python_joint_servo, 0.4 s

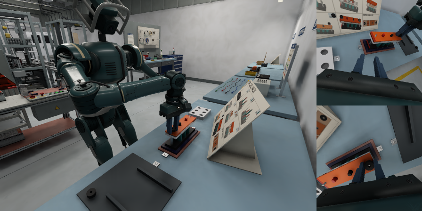R joints 74 29 -72 83 -105 98 74, 525 -146 102, 0 0 -100, -39 -92 0, 26. L joints 22 48 -30 126 54 -57 -163, 460 126 123, 55 -59 -60, -61 -77 19, 28. Torso joints 424. Base. Camera 714 -645 428, -42 82 -38, 89 46 1
right.servo_j([1.298, 0.513, -1.265, 1.449, -1.826, 1.703, 1.287])
right.gripper.move(0.026)
left.servo_j([0.390, 0.839, -0.530, 2.203, 0.950, -0.995, -2.847])
left.gripper.move(0.028)
torso.move(0.424)
base.move(0.000, 0.000, 0.000)

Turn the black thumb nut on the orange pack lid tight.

right.servo_j([1.250, 0.495, -1.190, 1.449, -1.880, 1.754, 2.107])
right.gripper.move(0.014)
left.servo_j([0.390, 0.839, -0.530, 2.204, 0.949, -0.995, -2.846])
